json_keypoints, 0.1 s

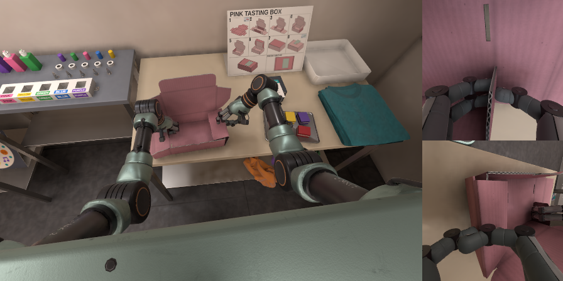R 566 -113 76, -3 59 -81, -5 80 59, 4, tips 0 -27 130, 12 -22 98, -12 9 148. L 600 121 11, 23 -12 -97, 4 99 -11, 0, tips 0 10 127, 12 -5 130, -12 -5 131. Base. Camera 114 -9 747, 49 -6 -87, -13 -99 0
{"right": {"points": [568.8, -184.4, 172.2, 566.4, -122.9, 68.5, 565.2, -103.8, 82.6], "thumb": [0.0, -27.2, 130.3], "index": [11.5, -21.5, 97.5], "middle": [-11.5, 8.9, 148.4]}, "left": {"points": [571.9, 134.9, 127.1, 600.0, 130.4, 10.1, 599.3, 110.6, 12.4], "thumb": [0.0, 10.1, 127.2], "index": [11.5, -5.2, 129.7], "middle": [-11.5, -5.4, 130.6]}, "base": [0.0, 0.0, 0.000]}

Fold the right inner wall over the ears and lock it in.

{"right": {"points": [569.2, -185.8, 171.0, 566.8, -122.6, 68.4, 565.7, -105.2, 81.4], "thumb": [0.0, -27.0, 130.1], "index": [11.5, -21.5, 98.3], "middle": [-11.5, 4.6, 147.6]}, "left": {"points": [572.6, 135.1, 118.5, 599.6, 130.1, 1.3, 598.8, 110.3, 3.7], "thumb": [0.0, 1.4, 122.9], "index": [11.5, 3.1, 125.7], "middle": [-11.5, 1.0, 128.3]}, "base": [0.0, -0.1, 0.000]}
